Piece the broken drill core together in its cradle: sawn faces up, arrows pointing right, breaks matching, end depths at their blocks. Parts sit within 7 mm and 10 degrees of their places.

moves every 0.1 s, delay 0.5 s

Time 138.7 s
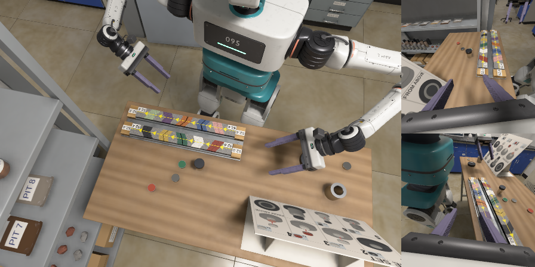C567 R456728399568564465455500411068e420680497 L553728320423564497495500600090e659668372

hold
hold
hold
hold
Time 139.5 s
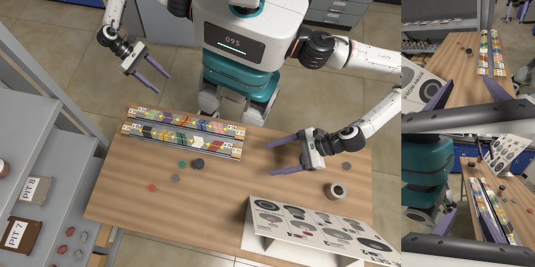C567 R456728399568564465455500411068e420680497 L553728320423564497496500600090e659668371

done
